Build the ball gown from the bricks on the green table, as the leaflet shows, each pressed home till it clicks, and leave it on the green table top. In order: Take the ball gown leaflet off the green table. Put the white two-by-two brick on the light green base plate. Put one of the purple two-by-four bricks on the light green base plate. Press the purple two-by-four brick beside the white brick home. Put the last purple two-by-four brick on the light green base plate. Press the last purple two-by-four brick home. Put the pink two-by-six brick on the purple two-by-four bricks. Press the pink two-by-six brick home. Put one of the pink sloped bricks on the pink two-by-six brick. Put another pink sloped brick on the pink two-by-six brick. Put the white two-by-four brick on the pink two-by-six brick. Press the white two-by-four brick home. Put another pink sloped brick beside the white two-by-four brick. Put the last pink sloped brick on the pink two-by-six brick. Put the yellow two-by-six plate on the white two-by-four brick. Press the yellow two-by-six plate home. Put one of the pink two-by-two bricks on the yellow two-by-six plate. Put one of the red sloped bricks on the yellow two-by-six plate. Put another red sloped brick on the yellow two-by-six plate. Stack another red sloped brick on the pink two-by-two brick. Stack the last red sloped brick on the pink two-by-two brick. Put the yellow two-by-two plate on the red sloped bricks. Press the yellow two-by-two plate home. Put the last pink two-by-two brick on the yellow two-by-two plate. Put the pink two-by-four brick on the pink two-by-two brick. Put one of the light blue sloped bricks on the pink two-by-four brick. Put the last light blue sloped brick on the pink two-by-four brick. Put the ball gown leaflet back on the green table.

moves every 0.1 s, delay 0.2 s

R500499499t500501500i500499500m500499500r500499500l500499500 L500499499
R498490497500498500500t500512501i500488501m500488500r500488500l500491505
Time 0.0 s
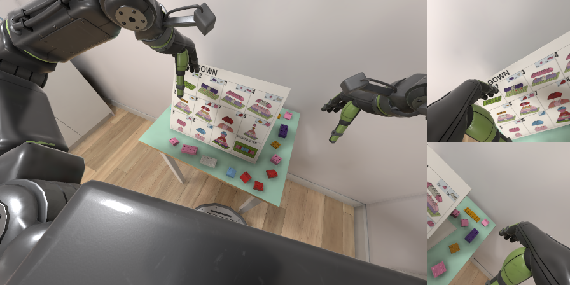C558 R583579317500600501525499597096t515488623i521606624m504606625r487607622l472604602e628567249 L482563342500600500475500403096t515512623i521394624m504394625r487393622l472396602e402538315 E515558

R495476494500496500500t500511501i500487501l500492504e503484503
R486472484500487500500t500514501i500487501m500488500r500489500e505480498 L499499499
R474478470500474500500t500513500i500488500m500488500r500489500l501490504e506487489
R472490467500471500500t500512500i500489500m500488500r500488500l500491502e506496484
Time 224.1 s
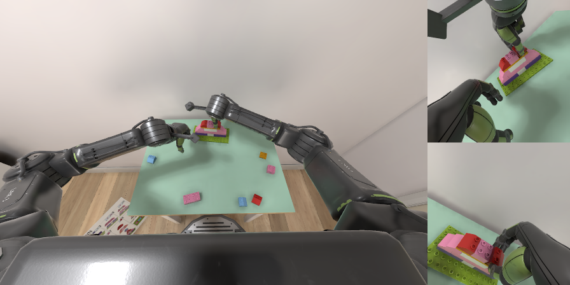C555 R502626366498600503514497599026t514526624i523567625m506568625r490542556l478542551e569587307 L468626337500600500484500401055t515488624i524419625m507419625r490459567l479461560e393585284 E499555

R500502500
R501504500
R501506500
R501507500
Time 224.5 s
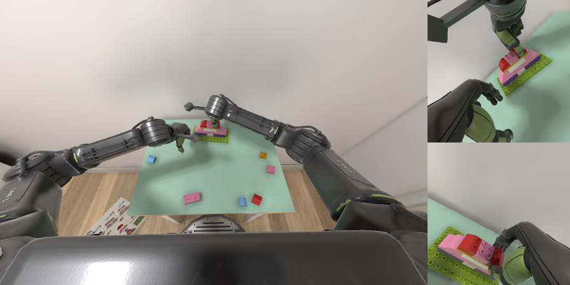C555 R501626367498600503513497599026t514526624i523566625m506567625r490543556l478542551e568587308 L468626337500600500484500401055t515488624i524419625m507419625r490459567l479461560e393585284 E499555

R501509500500500500500
R502511499t503525492i499487496
R502512499
R502514499
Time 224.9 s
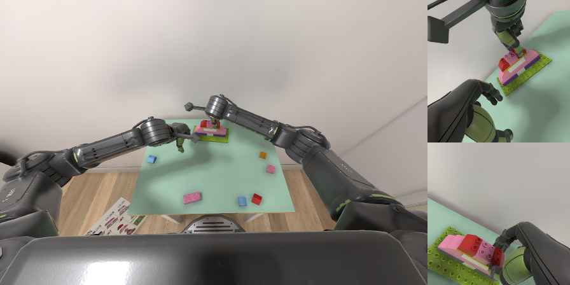C555 R501626368497600504514497599026t513525624i523565625m506567624r490543556l478542551e568588308 L468626337500600500484500401055t515488624i524419625m507419625r490459567l479461560e393585285 E499555

R501499500500500500500
R500495499500500500500t503527492m500490497
hold
hold
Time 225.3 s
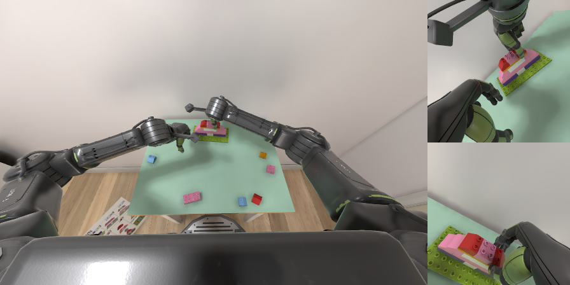C555 R501627367497600503514497599026t514525624i524565625m506567624r490543556l478542551e568588307 L468626337500600500484500401055t515488624i524419625m507419625r490459567l479461560e393585284 E499555

hold
hold
R502498499
hold
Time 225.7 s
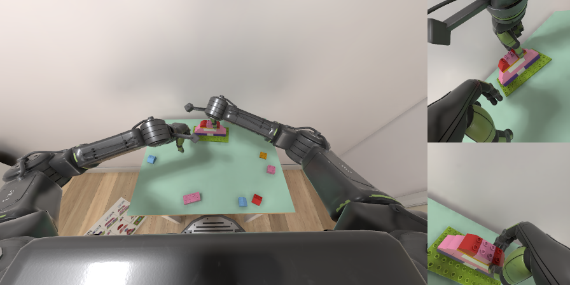C555 R501627367497600504513497599026t514525624i524566625m507567624r490543556l478542551e568588307 L468626337500600500484500401055t515488624i524419625m507419625r490459567l479461560e393585284 E499555

R501498499
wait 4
R501497499
hold
hold
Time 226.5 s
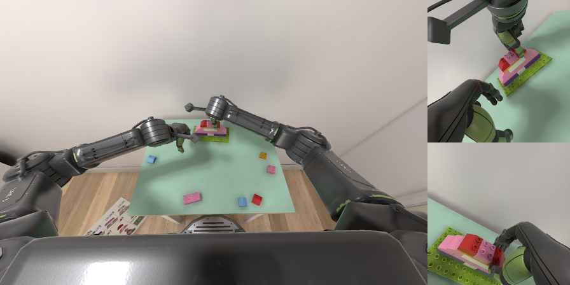C555 R501627367497600504514497599026t514525624i524566625m507567624r490543556l478542551e569588307 L468626337500600500484500401055t515488624i524419625m507419625r490459567l479461560e393585284 E499555

hold
Rt502513497i499493498m499494498 L509491493500506500500
Rt499500500i500499500m500499500 L519484486500514500500
Rt500498500i500502500m500502500 L534486476500524500500
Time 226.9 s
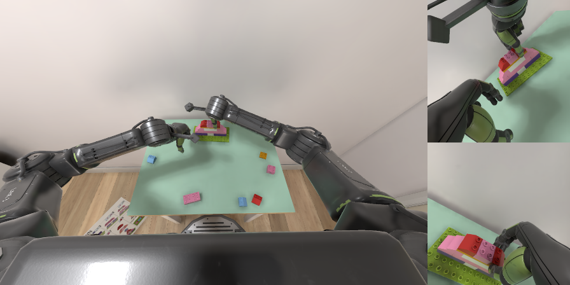C555 R501626367497600504513497599026t514525624i524566625m507567624r490543556l478542551e569588307 L470625336500600500481500402055t515488624i524419625m507419625r490459567l479461560e394585284 E499555

Rt500497500i500505500m500505500 L546494468500532500500
Rt501492499i500511499m500510500r500499502l500499501 L551499464500536500500
R501496499i500510500r500497503l501497503 L551503464500537500500e521502517
R503486498500499500500t501495500i500506500m500505501r500498506l501498505 L551505464500537500500e525502519
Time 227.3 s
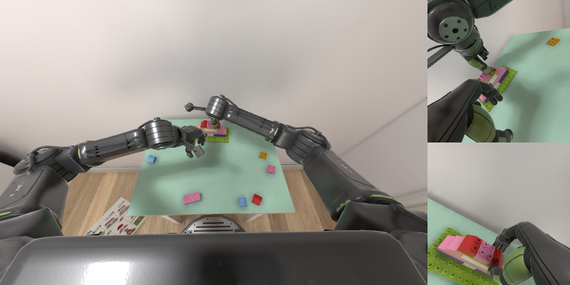C555 R501626367497600504514497599036t514521624i524571625m507572624r490542556l478542551e569588307 L488621324500600500440500420055t515488624i524419625m507419625r490459567l479461560e399585289 E499555

R508476495499495500500t501499500r500499504l500499504 L551506464500537499500e531503519
R523477486499484500500r500500503 L552507463500537499500e536503520
R541485477499473500500t500501500r500500502l500501503 L552507463500537499500
R551497471498466500500r500500502 L552507463499537500500
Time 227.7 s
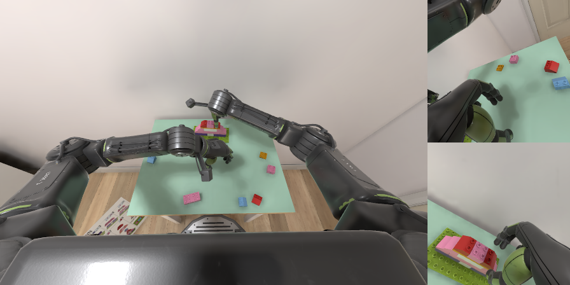C555 R506619364497600503502497600046t515516624i524577625m507577625r490540562l478539556e577585307 L510624308500600501407500464055t515488624i524419625m507419625r490459567l479461560e413586298 E499555

R553505469498464499500r500500502l501500502 L551508465500536500500
R552508469499464499500r500500502l500500501e565483457 L549512466500535499500
R552508469499464500500r500500502 L545515467500533499500
R551508469498464500500r500500502l500500501 L533518476500525499500
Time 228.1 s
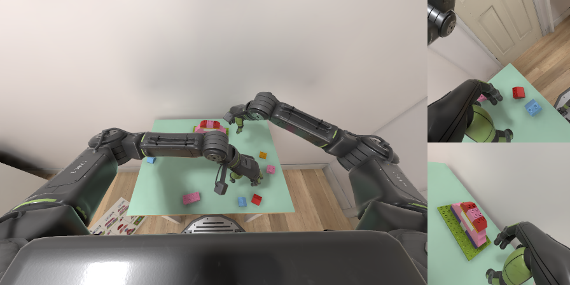C555 R528620351499600501452499588046t515516624i524577625m507577625r490540564l479540558e606580291 L532629293499600500402499519055t515488624i524419625m507419625r490459567l479461560e434586306 E499555

R549508470499465499500 L519518485500515499500
R545514473500468500500 L507511493500507499500
R540523475500471500500l501499501
R527528483499480500500 L498500500
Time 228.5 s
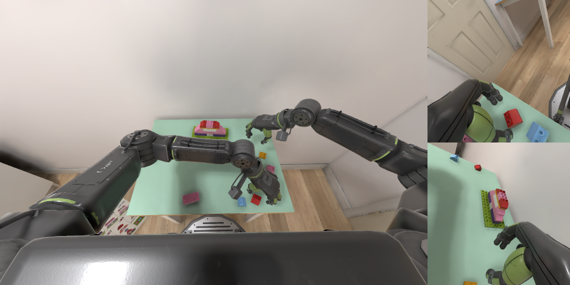C555 R549625339500600500415500552046t515517624i524577625m507577625r490540566l478540559e622572274 L543637286500600500411500545055t515488624i524419625m507419625r490459567l479461560e447589305 E499555

R512527492499491500500
R503517497
L499499500
hold
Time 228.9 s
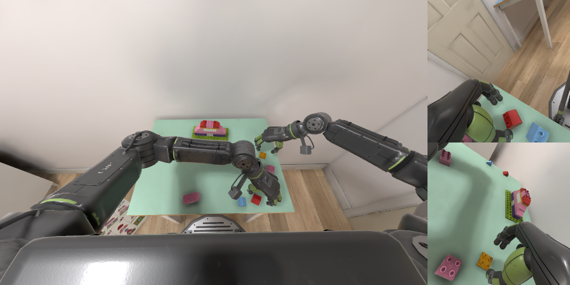C555 R557635335500600499407500536045t515517624i524577625m507577625r490540566l479539560e624574270 L542637286500600500411500545055t515488624i524419625m507419625r490459567l479461560e447589305 E499555

R499499499
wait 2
R498499500
L500500499
R498499499
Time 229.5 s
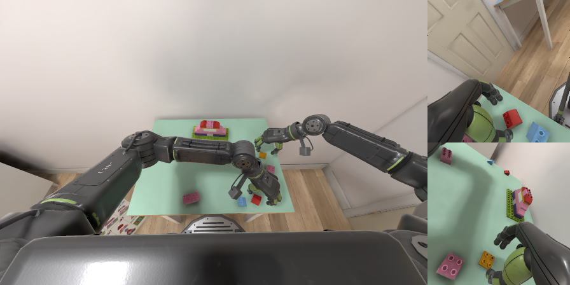C555 R557636335500600499407500536045t515517624i524577625m507577625r490540566l479539560e624574270 L543637286500600500410500545055t515488624i524419625m507419625r490459567l479461560e447589305 E499555

hold
R499499499
hold
Ri499501500m500499500
Rt500494501i498507501m499492497
Rt500484502i495515502m498477482
Rt501480501i495523500m499469463
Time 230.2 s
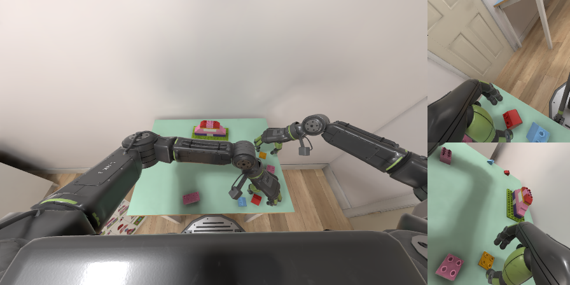C555 R557636335500600499407500536046t515515624i523579626m506575625r490540566l479539560e624574270 L543637286500600500411500545055t515488624i524419625m507419625r490459567l479461560e448589305 E499555

Rt500478498i494520498m501476458
Ri495513497m501490468
Rt500492498m501498488
Rm500500494
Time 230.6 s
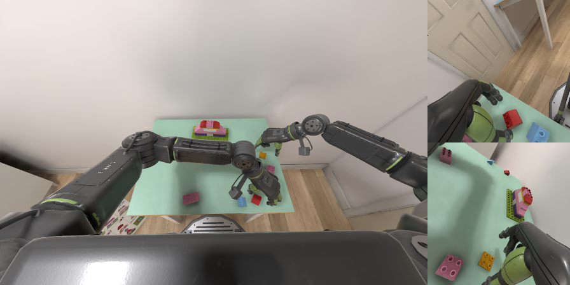C555 R557636335500600499407500536067t515491624i516603625m506544580r490540566l479539560e624574270 L543637286500600500411500545055t515488624i524419625m507419625r490459567l479461560e448589305 E499555

hold
Rt500511501i500490501 L498503499t500495500i500505500m500505500
Ri500488501 L495511499500499500500
Rt500513500i500487500 L495517499t500495500i500505500m500505500
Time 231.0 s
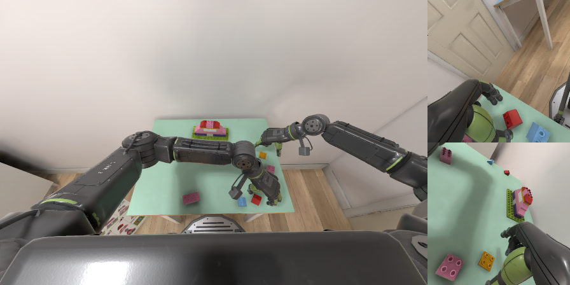C555 R557636335500600499407500536068t515490624i515603625m506544575r490540566l479539560e624574270 L543638286500600500411500545053t515487624i523419625m507420625r490459567l479461560e447589305 E499555

Rt500510496i500488491 L497519499t500496500i500505500m500505500
Rt500511489i501487484 L499514499t500496500i500505500m500505500
Rt501512484i501489484 L499506499501500500500t500496500i500505500m500505500
Ri500498492 Lt500496500i500505500m500505500
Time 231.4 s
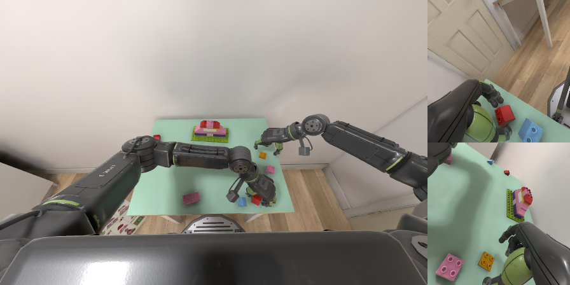C555 R557636335500600499407500536040t515507621i515582617m506544575r490540566l479539560e624574270 L541645286500600500410500544040t515482625i523426625m507427625r490459567l479461560e446593303 E499555

Rt500505492i500498497 Lt499496500i500505500m500505500
Rt499502499m500500499l500500499 Lt499496500i500505500m500505500
Rt500502499m501500500 Lt500495500i500505500m500505500
Rt500503500i500497499m500500499r500500499 Lt500499500i500505500m500503500
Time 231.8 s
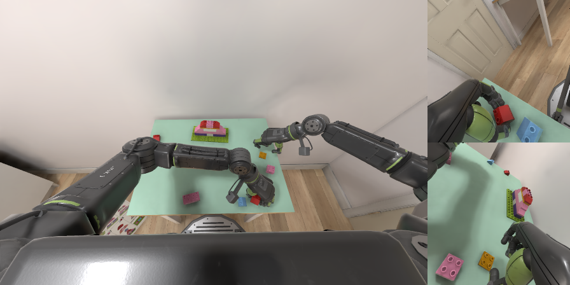C555 R557636335500600499407500536029t516516608i516577608m506544574r490540566l479539560e624574270 L541646286500600500410500544030t515477625i524432625m507432626r490459567l479461560e446593303 E499555

Rt500501499i500500499m500500501r500501500 Lt501491498i500503499m499504498r500500499l500500499
Ri500501500r500501500 Lt502481495i499507498m499508497r500500497l500500498
Rt500499499r500500501l500500501 Lt503472491i498510496m499511495l501500497
Lt502474492i498512496m500512495r500500497
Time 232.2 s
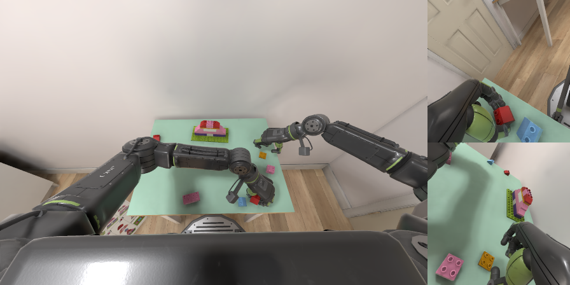C555 R557636335500600499407500536027t516518607i516576607m506544575r490541566l479539559e624574270 L541646286500600500410500544027t515476624i524434625m506434625r490459565l479461559e446593303 E499555

Rm500500499 Lt502474492i498513496m500513495r500500497l501499497
Lr500500497
L499493501500499500500i499513496r500500497l500500498
L497481503500497500500r500500497l500500498
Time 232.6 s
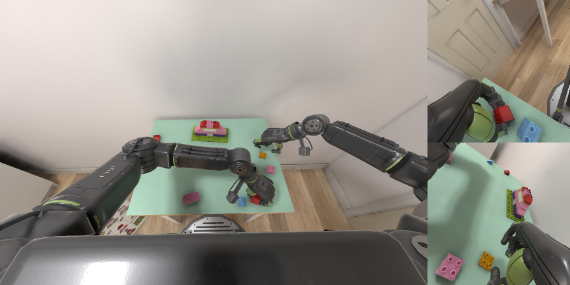C555 R557636335500600499407500536028t516517607i516577608m506544574r490540567l479539560e624574270 L541646286500600500410500544026t515475624i523434625m507434625r490460562l479460555e446593303 E499555

L493471512500492500500
L485465526500482500500r500499497l500499498
L478466538500474500500
L475473545500469499500
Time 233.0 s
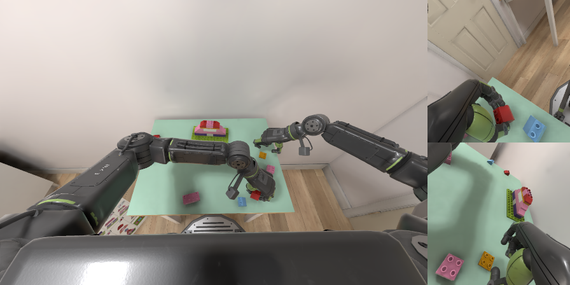C555 R557636335500600499407500536028t516517607i516577608m506544574r490540567l479539560e624574270 L537633294500600500403500525026t515475624i524434625m507434625r491459558l479460553e441588305 E499555

L474480549500467499500r499499498l500499499
L474484550500466500500
L473486551500465500500
L473488551501465500500
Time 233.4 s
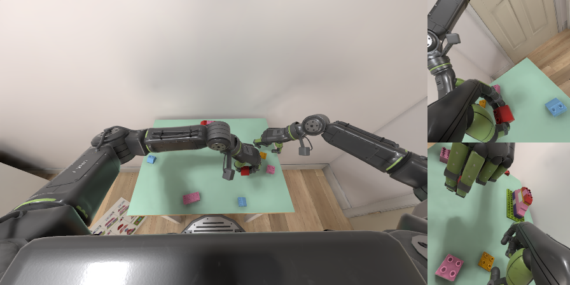C555 R557636335500600499407500536028t516517607i516577608m506544574r490540567l479539560e624574270 L527625313501600500402501481026t515475624i524434625m507434625r490458556l479459552e428585305 E499555

L472489551501464500500
L473489551501464500500e493494501
L473489552501465500500
L473489552501465500500
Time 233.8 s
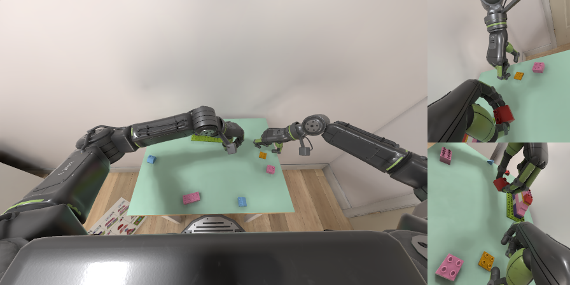C555 R557636335500600499407500536028t516517607i516577608m506544574r490540567l479539560e624574270 L514619339501600502430502428026t515475624i524434625m507434625r490458556l478459551e422583304 E499555

L473492551501464500500
L473496550501465500500
L477502542501470501500
L485509529500480501500
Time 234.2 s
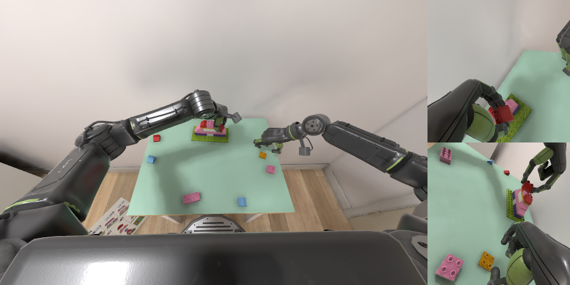C555 R557636335500600499407500536028t516517607i516577608m506544574r490540567l479539560e624574270 L503617359500600503471503404026t515475624i524434625m507434625r490458556l478459551e425581306 E499555

L492511516500489500500
L496506505501495500500
hold
L499499499
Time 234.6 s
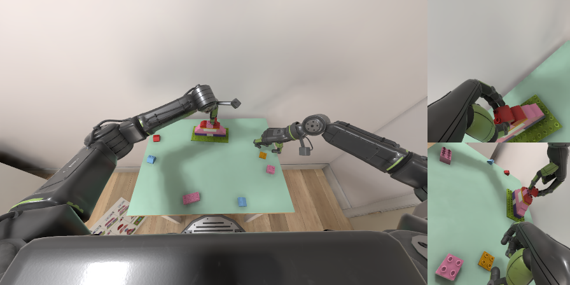C555 R557636335500600499407500536028t516517607i516577608m506544574r490540567l479539560e624574270 L498620368499600503491503400026t515475624i524434625m507434625r490458556l478459551e428582306 E499555

hold
L500500498500500501500
L502500496500499502500
L503501497
L501502499
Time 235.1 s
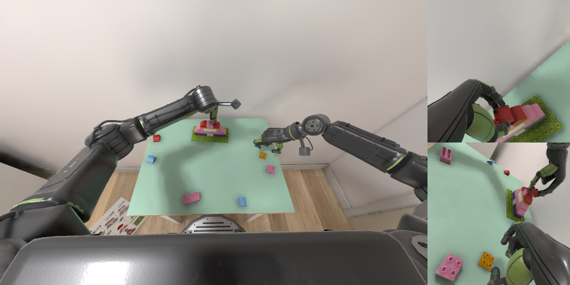C555 R557636335500600499407500536028t516517607i516577608m506544574r490540567l479539560e624574270 L498621368498600503491503400026t515475624i524434625m507434625r490458556l478459551e429582306 E499555

L498502500
L497502501
L497502501e499497501
L498502500
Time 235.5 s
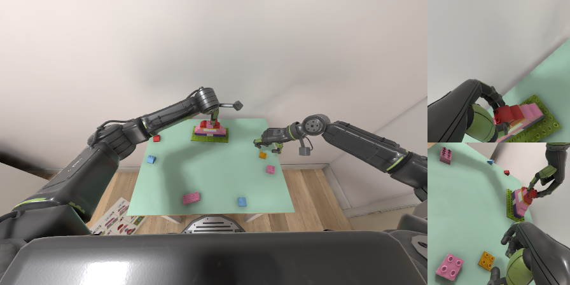C555 R557636335500600499407500536028t516517607i516577608m506544574r490540567l479539560e624574270 L499622368497600503492503400026t515475624i524434625m507434625r490458556l478459551e429583306 E499555

L497503500
L498505500
L498507500
L498509499
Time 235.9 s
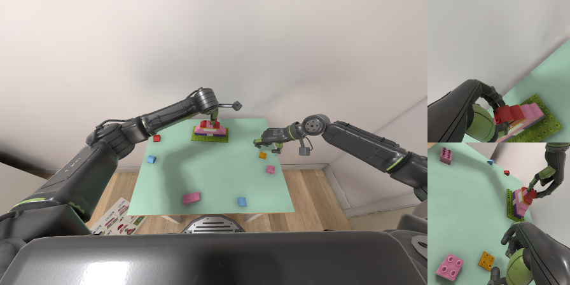C555 R557636335500600499407500536028t516517607i516577608m506544574r490540567l479539560e624574270 L498622369498600504492503400026t515475624i524434625m507434625r490458556l478459551e429582307 E499555

L498510499
L498512500
L498514499
L499499500500500500500
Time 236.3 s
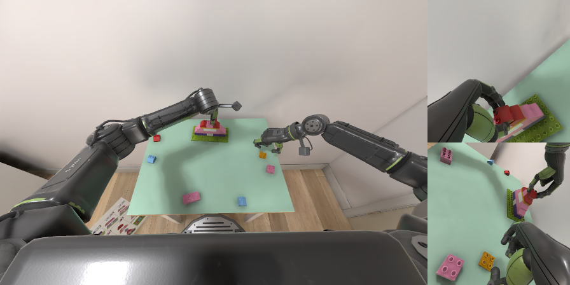C555 R557636335500600499407500536028t516517607i516577608m506544574r490540567l479539560e624574271 L499623369498600504492504400026t515476624i524435625m507435625r490458556l478459551e429582307 E499555

L498499500499500500500
L499500500
hold
hold
